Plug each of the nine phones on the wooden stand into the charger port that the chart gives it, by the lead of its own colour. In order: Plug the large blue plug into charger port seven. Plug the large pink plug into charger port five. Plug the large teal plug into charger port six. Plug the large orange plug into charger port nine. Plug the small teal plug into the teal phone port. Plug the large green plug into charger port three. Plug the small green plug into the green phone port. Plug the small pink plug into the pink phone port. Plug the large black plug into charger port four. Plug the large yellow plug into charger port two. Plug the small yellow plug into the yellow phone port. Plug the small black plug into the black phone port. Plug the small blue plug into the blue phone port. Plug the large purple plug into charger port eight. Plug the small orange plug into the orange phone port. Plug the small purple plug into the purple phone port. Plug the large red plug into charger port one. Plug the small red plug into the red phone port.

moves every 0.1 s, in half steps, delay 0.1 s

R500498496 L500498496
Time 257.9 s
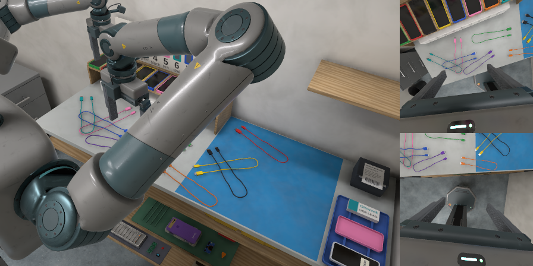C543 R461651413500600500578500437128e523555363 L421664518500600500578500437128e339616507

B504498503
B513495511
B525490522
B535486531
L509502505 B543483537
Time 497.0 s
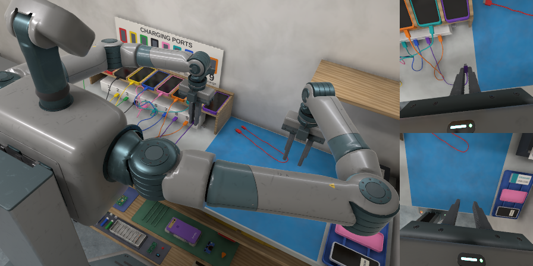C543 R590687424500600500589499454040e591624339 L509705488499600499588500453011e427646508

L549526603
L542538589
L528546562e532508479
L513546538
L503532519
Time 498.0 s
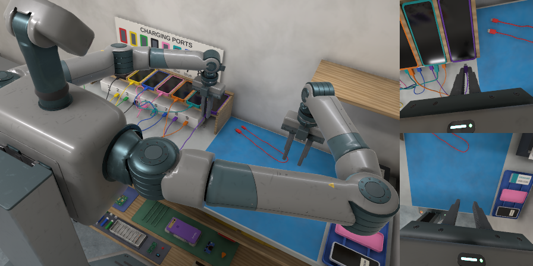C543 R590687424500600500589499454040e591624339 L521716510500600500588500453011e435647503

hold
L497496504
L499496507
L501496511
L501498511
L500498509
L502498508
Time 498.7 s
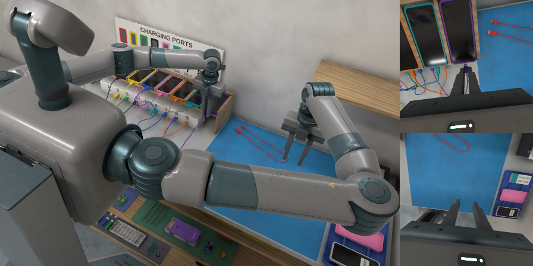C543 R590687424500600500589499454040e591624339 L522716512500600500588500453011e436647502

L502498508
L503498510
L505498513
L507498517
L508498520
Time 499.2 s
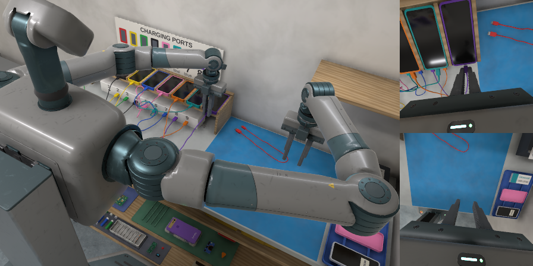C543 R590686423501600500589499454040e591624339 L522716513499600498588500453011e438646501

L508498520
hold
hold
L505498513505500497500
hold
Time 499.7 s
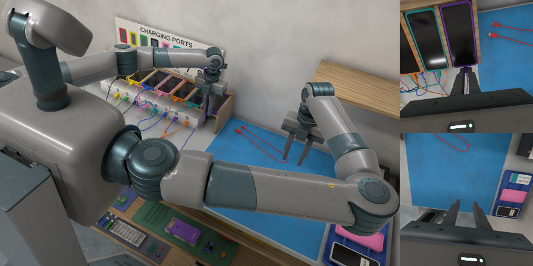C543 R590687423501600500589499454040e591624339 L523716514499600498588500453011e440646500

hold
hold
L501500506
L499500503504500495512
L498500501
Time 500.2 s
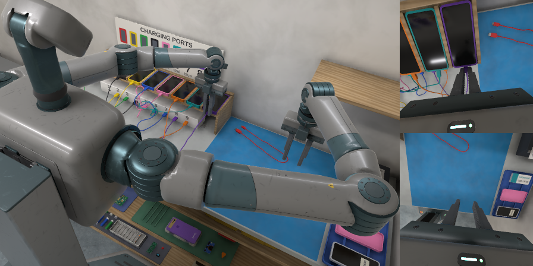C543 R590687423501600500589499454040e591624339 L523716514498600498588501453011e440646500

hold
hold
hold
hold
hold
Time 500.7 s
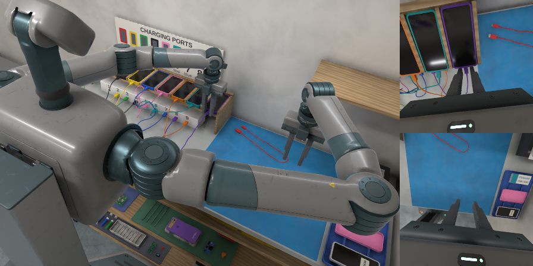C543 R590687424500600500589499454040e591624339 L523716515500600500588500453023e438646501

L497498499
hold
R495500512500494500500 L495486496
R490504532500486500500 L494466492
R483512567500472500500 L481446472
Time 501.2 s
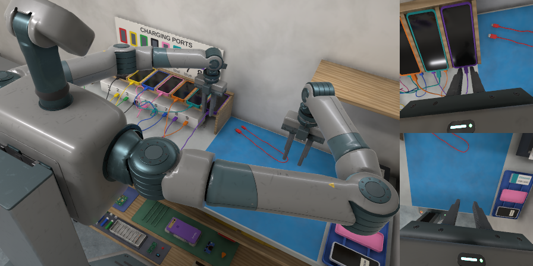C543 R590687424500600500589499454040e591624339 L523715515500600500588500453023e438646501

R479520602500458500500 L460438444
R472526628500448500500 L429442429500500500503e436484541
R469528643502442499500 L396454435
R468528646502440499500 L370466451498500501505
R469528647502440499500 L355478465
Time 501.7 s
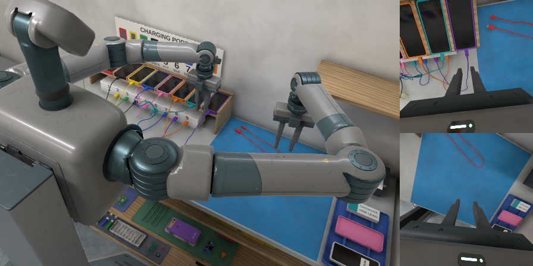C543 R587692446500600499599500483040e592624361 L513704504501600501588500453026e427643508

R469528647502438499500e472512653 L350486477496500502503
R470530649502438499500e462512651 L348490482
R470530649504438498500e453512651 L349490484498500501504
R470528649504438498500 L348490483
R471536642504442498500 L349490484499500503503
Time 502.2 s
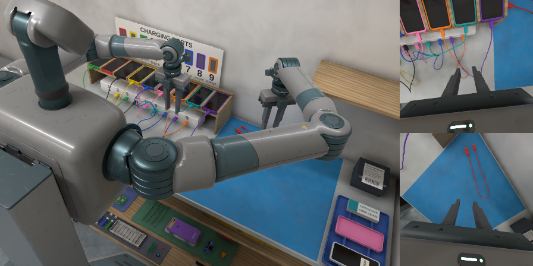C543 R580699481499600499594501533040e584628399 L479701499501600501588499453036e393645518

R473550629504446498500 L355490486e373494508
R480572603504458498500 L374490487
R486594568504472498500 L403492488
R494610532501486497500 L436496491
R499616512e469562527
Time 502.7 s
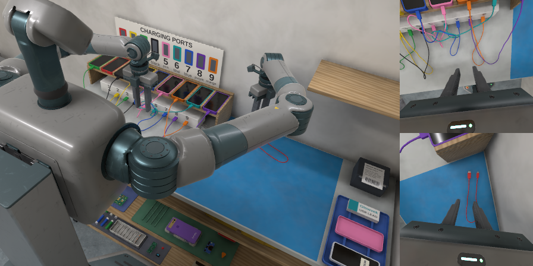C543 R575711504499600499579501561040e573634419 L454699497501600501588500453039e373644519

R503606501e476554519 L489498497
R502584499
R501556497502500499500 L497498499498500501500
R498530496
hold
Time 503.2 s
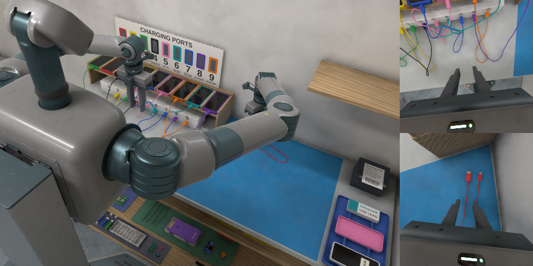C543 R575732506500600499578501563040e569645423 L450699496500600500588500453039e369644519

R499502498502500499500 L498498496
hold
hold
hold
hold
hold
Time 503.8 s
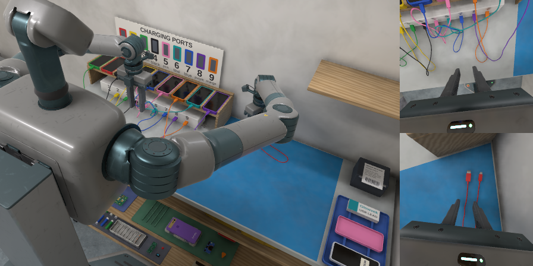C543 R575734506500600500577500563040e569646422 L450699496500600499588500453039e369644519

L499498498
hold
L502498499
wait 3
R498514496500500500482
R500532496500500500476
R500544496
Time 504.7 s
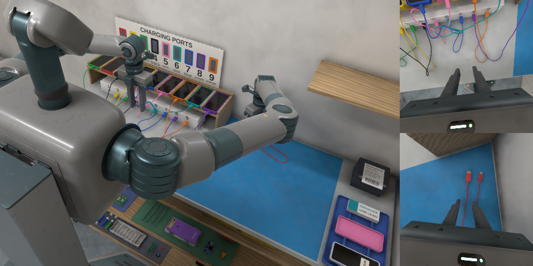C543 R575737506500600500577500563016e568648423 L450699496500600499588500453039e369644519

R501544497
R499540498
R499534498
hold
R499508498
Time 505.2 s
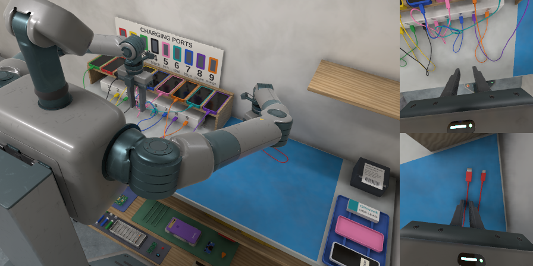C543 R576745506500600500577500563016e566652424 L450699497500600499588500453039e369644519

hold
hold
R498498496500500500484
hold
hold
